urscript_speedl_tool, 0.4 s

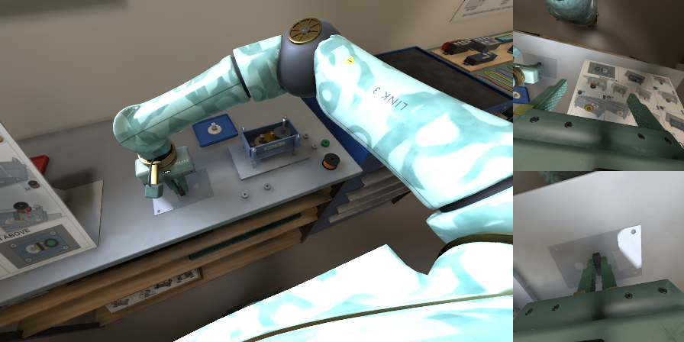R -200 441 253, 0 100 0, -93 0 -37, 11. L -422 173 88, 1 100 0, -94 1 -35, 110. Base. Head -21 55. Camera 1279, 0 82 57, 100 0 0

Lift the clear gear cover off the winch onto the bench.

speedl(in_tool([0.000, -0.001, 0.002, 0.00, 0.00, 0.00]), a=5) # right
rq_move(184) # right
speedl(in_tool([0.000, 0.000, 0.000, 0.00, 0.00, 0.00]), a=5) # left
rq_move(0) # left
set_base([0.000, 0.000, 0.000])
set_head([0.00, 0.00])
